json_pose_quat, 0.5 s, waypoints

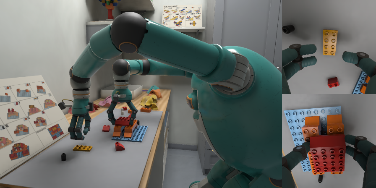R 462 40 75, -2 1 -100, 100 -4 -2, 60, tips 0 -41 145, 12 36 146, -12 36 146. L 571 211 59, 0 1 -100, 5 -100 -1, 43, tips 0 31 130, 12 -28 130, -12 -29 130. Base. Camera 259 883 338, 14 -98 -16, -99 -14 1
{"right": {"position": [0.462, 0.040, 0.075], "rotation": [0.011, -0.720, -0.694, 0.004], "gripper": 0.060, "thumb": [0.000, -0.041, 0.145], "index": [0.012, 0.036, 0.146], "middle": [-0.012, 0.036, 0.146]}, "left": {"position": [0.571, 0.211, 0.059], "rotation": [0.004, -1.000, -0.023, -0.002], "gripper": 0.043, "thumb": [0.000, 0.031, 0.130], "index": [0.012, -0.028, 0.130], "middle": [-0.012, -0.029, 0.130]}, "base": [0.000, 0.000, 0.000]}

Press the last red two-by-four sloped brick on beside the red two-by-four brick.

{"right": {"position": [0.464, 0.040, 0.094], "rotation": [0.012, -0.721, -0.693, 0.004], "gripper": 0.068, "thumb": [0.000, -0.045, 0.145], "index": [0.012, 0.040, 0.146], "middle": [-0.012, 0.040, 0.146]}, "left": {"position": [0.572, 0.211, 0.059], "gripper": 0.042, "thumb": [0.000, 0.030, 0.130], "index": [0.012, -0.029, 0.130], "middle": [-0.012, -0.030, 0.131]}}
